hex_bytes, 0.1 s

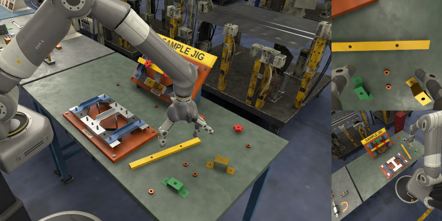R 65 704 764, -1 100 -1, 91 1 41, 120, tips 0 -75 176, 30 124 157, 0 69 178, -30 124 157. Base. Camera 812, 1 60 80, 100 -1 0

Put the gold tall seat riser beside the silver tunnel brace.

7028C282C80F7FB68353980081E7FF8008008008007C87FD800800800800800800
